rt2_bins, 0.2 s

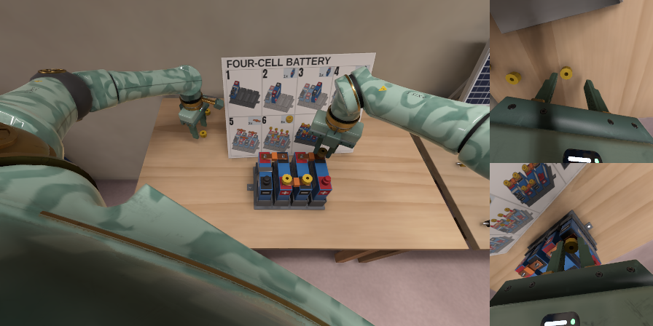R 508 26 152, 1 0 -100, 10 -99 0, 24. L 453 439 52, 0 1 -100, -99 -17 0, 52. Base. Camera 98 36 647, 45 27 -85, 52 -86 0

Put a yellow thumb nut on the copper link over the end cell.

0 128 128 124 128 129 104 255 128 128 128 128 128 128 135 128 128 128
